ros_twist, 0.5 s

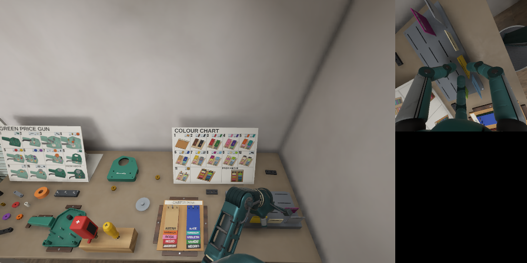R 42 -453 121, -22 -19 -96, 41 87 -27, 24, tips 0 -20 153, 18 11 152, -17 10 153. Base. Head -55 43. Camera 78 -68 841, 42 -60 -68, -82 -58 0

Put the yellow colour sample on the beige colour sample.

twist: {linear: {x: 0.004, y: -0.002, z: -0.051}, angular: {x: -0.01, y: 0.02, z: 0.01}}
gripper: {position: 0.006}
thumb: {thumb_x: 0.000, thumb_y: 0.017, thumb_z: 0.000}
index: {index_x: -0.009, index_y: -0.005, index_z: 0.000}
middle: {middle_x: 0.012, middle_y: -0.007, middle_z: 0.000}
cmd_vel: {linear: {x: 0.000, y: 0.000}, angular: {z: 0.000}}
head: {pan: 0.00, tilt: 0.00}
